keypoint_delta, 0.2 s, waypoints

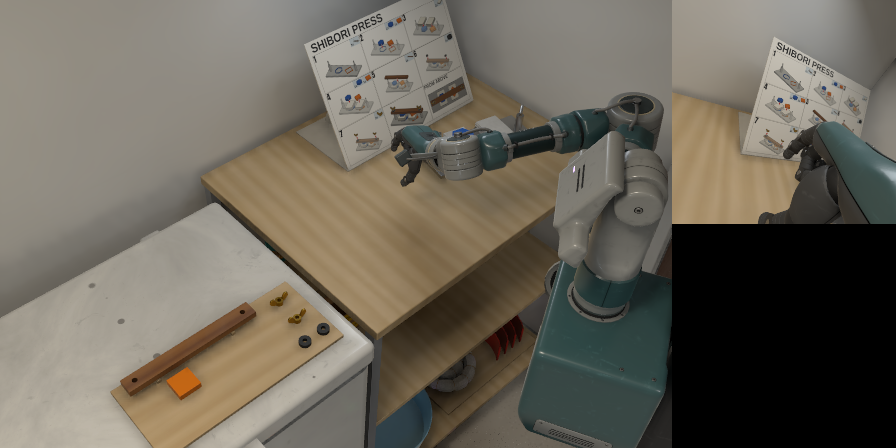R 133 1046 1232, -29 91 28, -22 -35 91, 45, tips 15 6 124, 15 87 125, 6 44 74, -10 40 66, -22 39 60. Base. Camera 1179, 0 70 71, 100 0 0

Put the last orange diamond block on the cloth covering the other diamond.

R463497448500500506474486501t500500500i500500500m500500499r500500499l501500499 B500500500
